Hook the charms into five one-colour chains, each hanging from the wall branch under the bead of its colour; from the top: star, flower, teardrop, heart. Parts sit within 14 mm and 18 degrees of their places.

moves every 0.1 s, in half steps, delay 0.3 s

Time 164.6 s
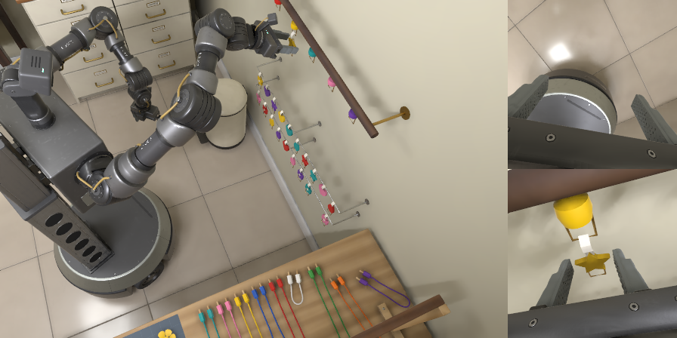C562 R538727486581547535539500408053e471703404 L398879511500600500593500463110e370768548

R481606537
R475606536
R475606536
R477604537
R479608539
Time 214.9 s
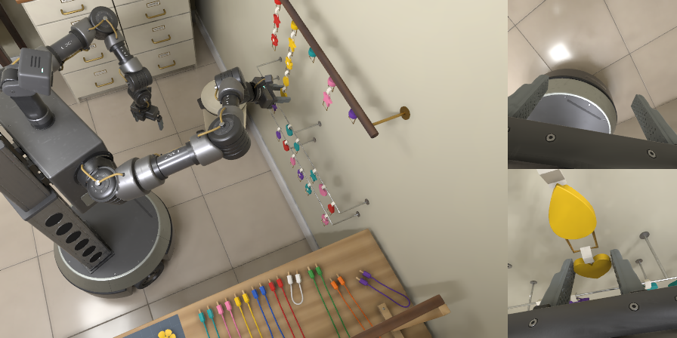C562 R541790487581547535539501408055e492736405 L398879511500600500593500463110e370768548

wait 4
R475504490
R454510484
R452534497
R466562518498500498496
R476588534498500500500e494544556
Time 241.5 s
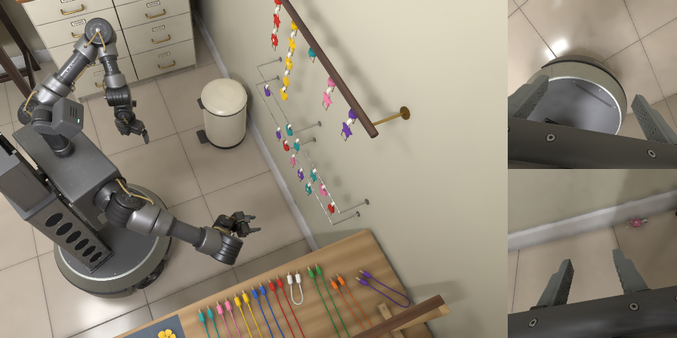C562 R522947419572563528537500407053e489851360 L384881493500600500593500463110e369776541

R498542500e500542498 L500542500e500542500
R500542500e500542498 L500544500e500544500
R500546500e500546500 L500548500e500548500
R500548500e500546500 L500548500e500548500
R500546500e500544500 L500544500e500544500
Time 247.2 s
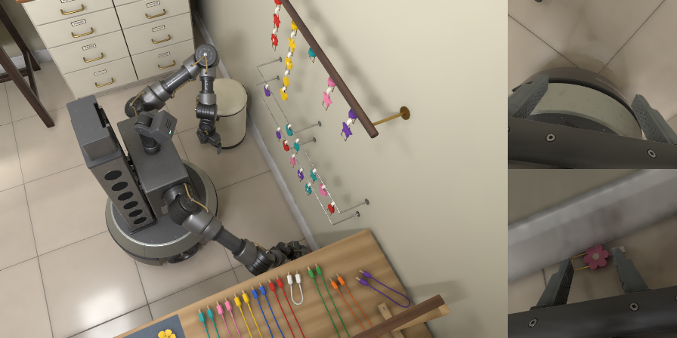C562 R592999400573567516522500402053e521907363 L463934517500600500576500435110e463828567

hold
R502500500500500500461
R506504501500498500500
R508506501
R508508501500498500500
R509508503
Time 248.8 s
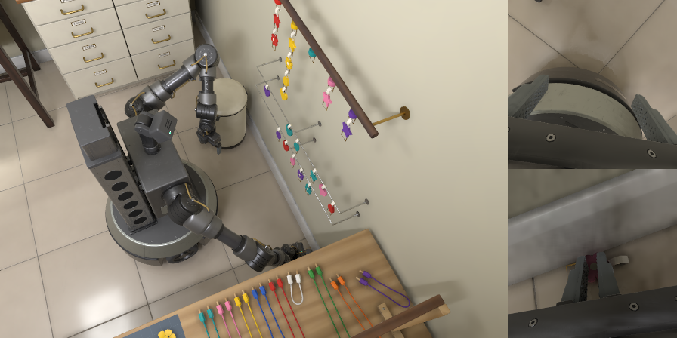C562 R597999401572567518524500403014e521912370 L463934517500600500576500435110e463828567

R500502500
R500502502
hold
R500502500
hold
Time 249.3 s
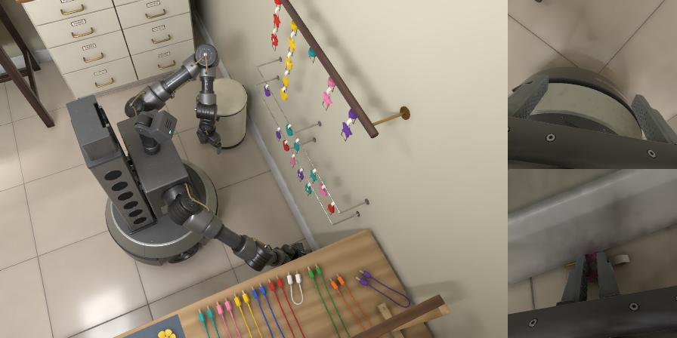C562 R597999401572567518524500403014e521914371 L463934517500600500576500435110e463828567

R500502500
hold
R500502500
hold
hold
R500500500
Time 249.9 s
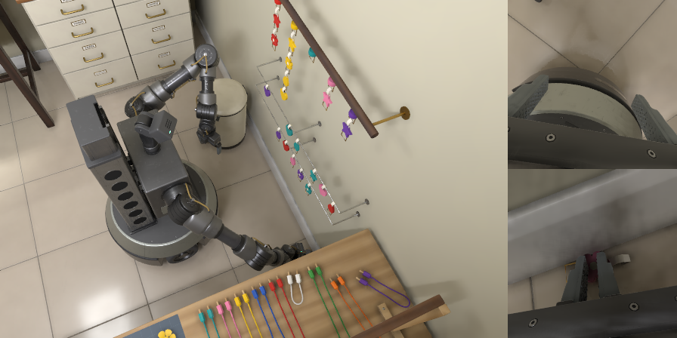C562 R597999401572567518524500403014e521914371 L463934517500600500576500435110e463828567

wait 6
R498502498
R496502499
R492502499
R486502498
R481500497
R479500497
R478500500
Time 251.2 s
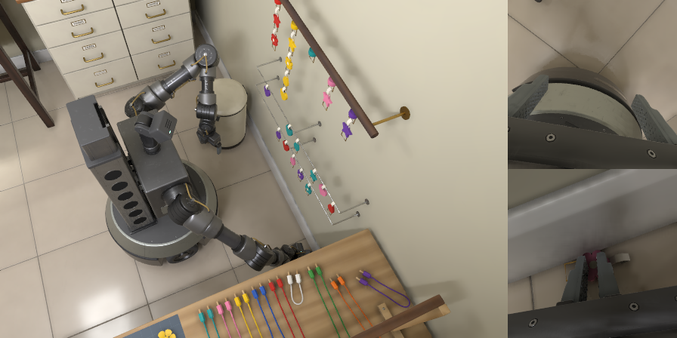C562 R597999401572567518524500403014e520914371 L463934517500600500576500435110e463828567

R477500498
R477500498
R477500498
R481500497
R489500498
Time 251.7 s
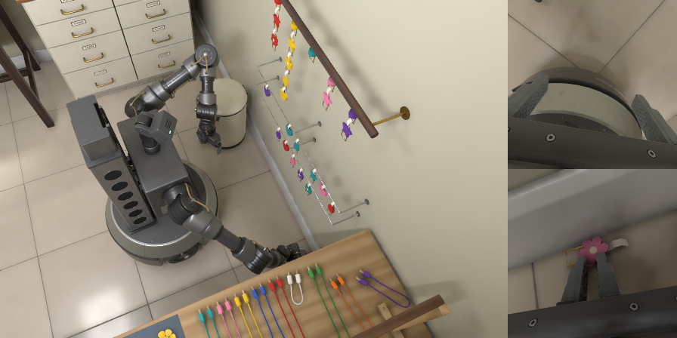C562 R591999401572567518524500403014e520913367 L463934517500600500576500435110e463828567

hold
hold
R507490515498494502510
R513480530499488504500
R522482545497484507500
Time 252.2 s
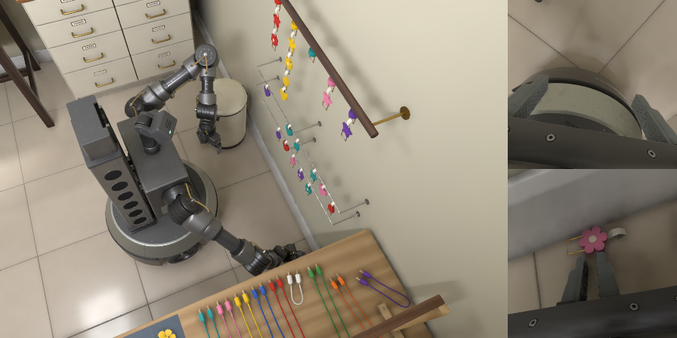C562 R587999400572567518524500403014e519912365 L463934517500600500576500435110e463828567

R523494553497482507500
R520504549499484504500
R513510532499488504500
R507508517
hold
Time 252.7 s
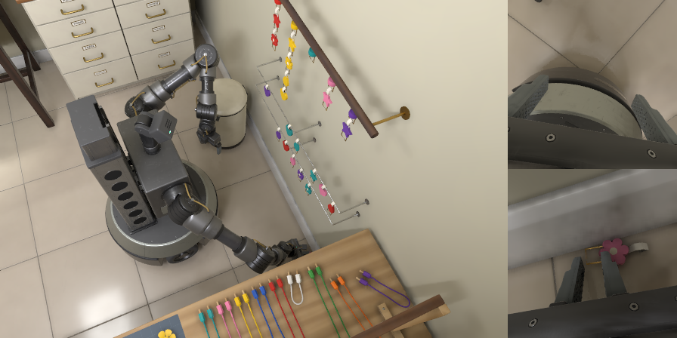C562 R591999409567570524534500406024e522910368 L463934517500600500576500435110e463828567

hold
hold
R500502500
R502506500
R502510500
R500510500
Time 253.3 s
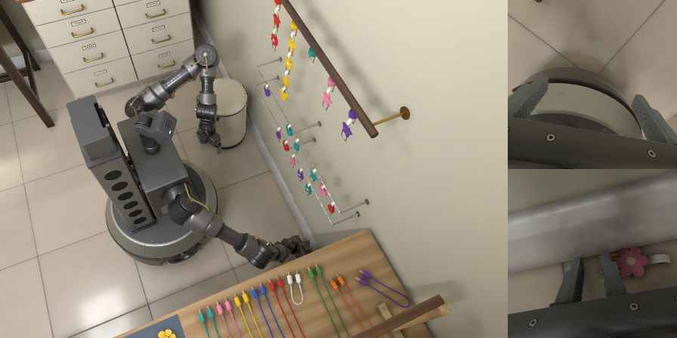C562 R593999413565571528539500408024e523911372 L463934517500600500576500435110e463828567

R500508500
R500506500
R500504500
R500504500
R500504500
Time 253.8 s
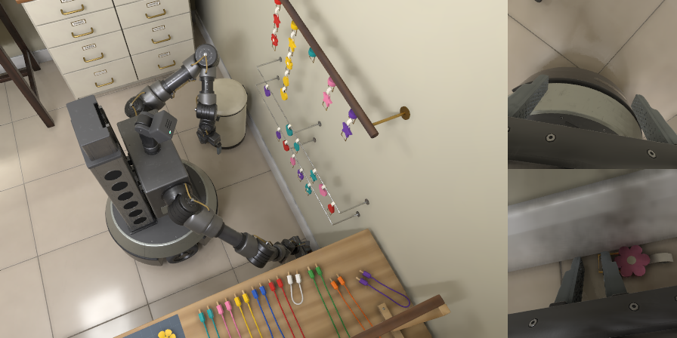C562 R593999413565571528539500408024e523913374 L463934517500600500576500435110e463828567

hold
R500502500
hold
R500502500
R500502500
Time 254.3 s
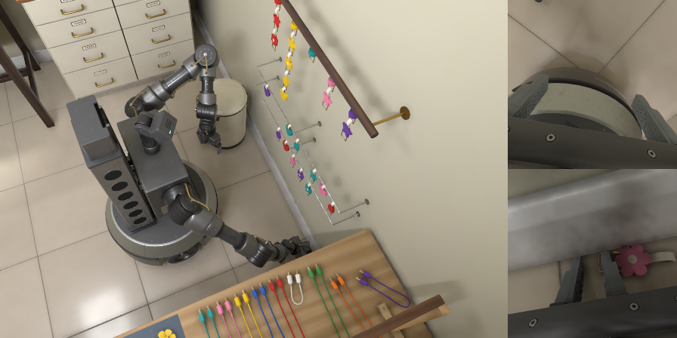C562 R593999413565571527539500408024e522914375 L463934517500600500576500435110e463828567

hold
R500502500
R500504500
R500500500
hold
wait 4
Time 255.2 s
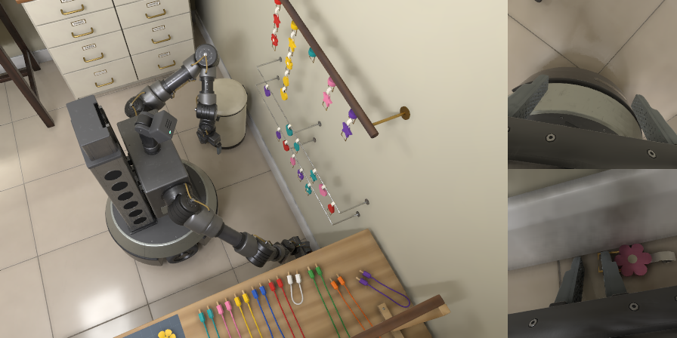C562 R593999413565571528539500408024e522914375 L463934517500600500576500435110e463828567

R498500500
R496498499
R493498497
R489500496
R485500496500500502500
R479500495499500504500
R477500494499498504500
R474500492499500506500
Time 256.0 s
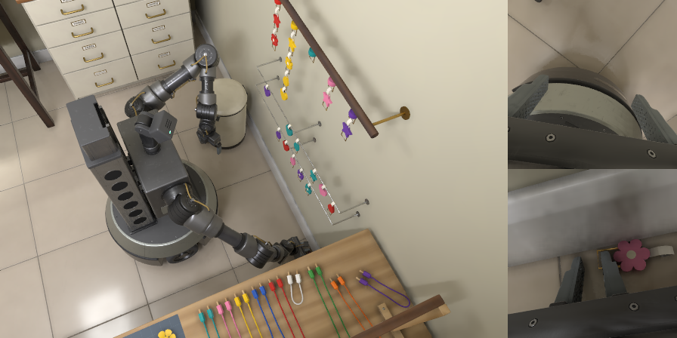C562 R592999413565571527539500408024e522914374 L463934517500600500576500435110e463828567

R470500491497500507500
R466500491497500507500
R464502488497500507500
R462500488497500509500
R457500487495500509500
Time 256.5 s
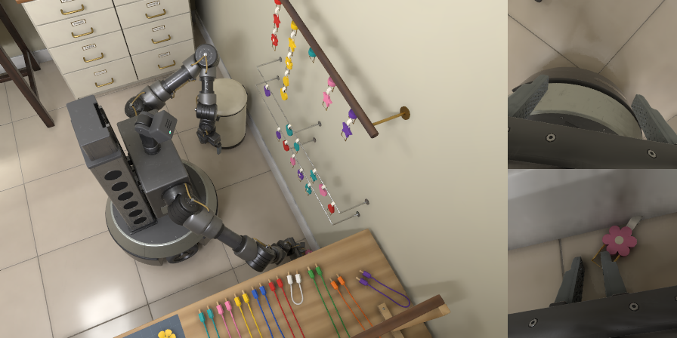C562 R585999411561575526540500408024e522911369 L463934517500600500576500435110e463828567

R457500487497500507500
R456500489499500504500
R453500487
R455500487
R455502485
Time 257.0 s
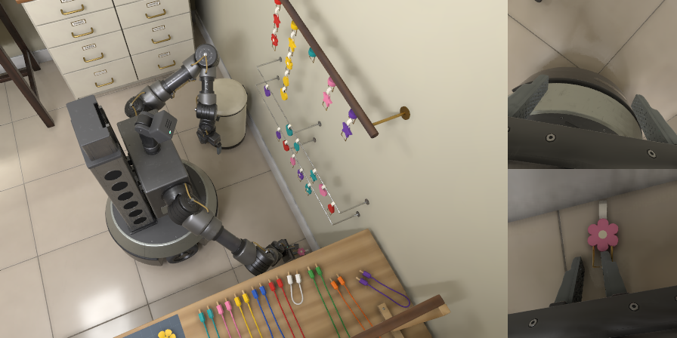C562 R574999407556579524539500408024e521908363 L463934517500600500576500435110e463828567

R455502487e493496485
R458500489e493496485
R464500490
R468500489
R474500492
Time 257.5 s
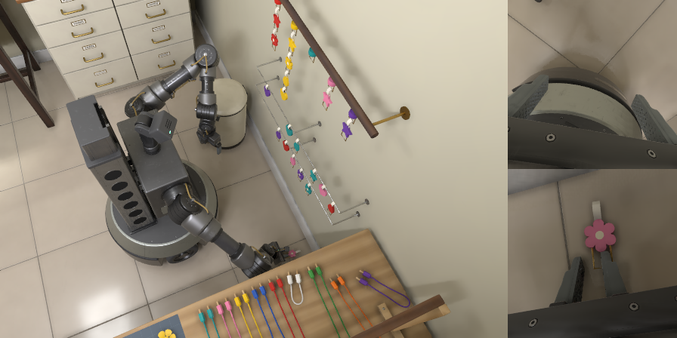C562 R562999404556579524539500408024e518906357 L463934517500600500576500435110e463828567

R481500495
R491500497
hold
hold
hold
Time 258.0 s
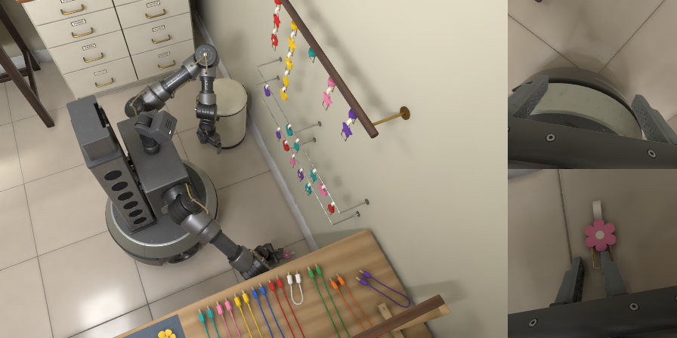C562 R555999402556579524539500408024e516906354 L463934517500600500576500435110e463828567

hold
hold
R500502502
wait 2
R500496502
R502488502
R504478501
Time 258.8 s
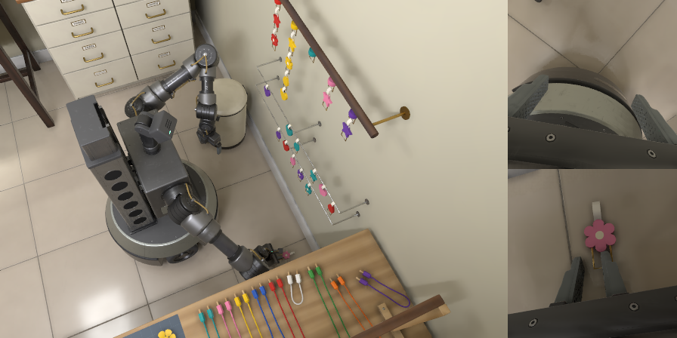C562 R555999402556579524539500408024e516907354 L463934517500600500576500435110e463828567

R504474501500500502529
R506480501497500509500
R508486501495500517500
R512488500490502526500
R514488498487504533500
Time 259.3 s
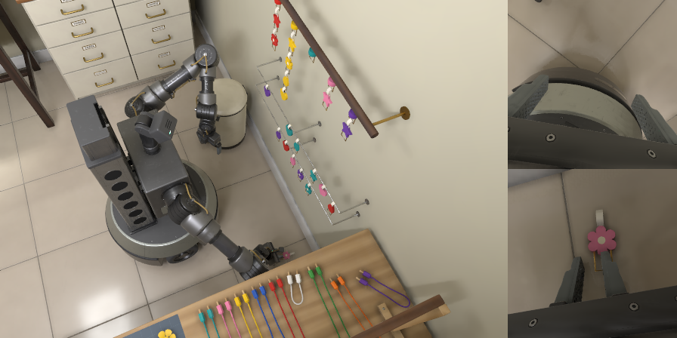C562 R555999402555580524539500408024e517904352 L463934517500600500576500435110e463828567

R516488497485504535500
R515492495486504537500
R516496497486506537500
R516500499485506535500
R514504500485504533500
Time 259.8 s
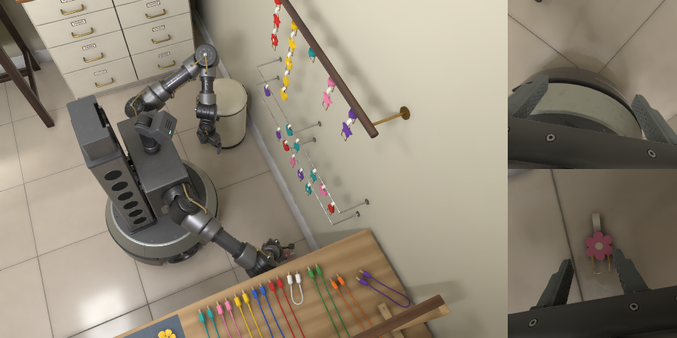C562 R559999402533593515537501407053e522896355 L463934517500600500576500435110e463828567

R514506500486504529500
R510506500490504524500
R508504499493502517500
R504502499495500509500
hold
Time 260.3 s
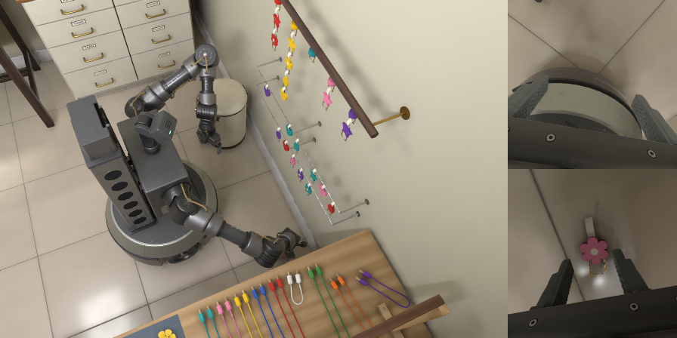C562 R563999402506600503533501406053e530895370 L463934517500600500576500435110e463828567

hold
R502508500500504500500
R502518498500508500500
R502524498
R500522498
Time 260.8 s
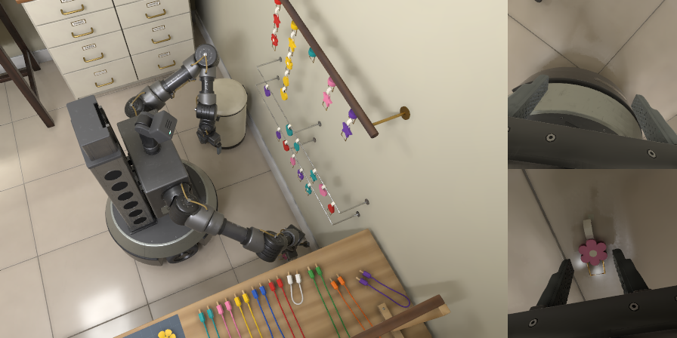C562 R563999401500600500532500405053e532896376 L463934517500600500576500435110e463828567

R500520500
R500516500
R500512500
R500508500
hold
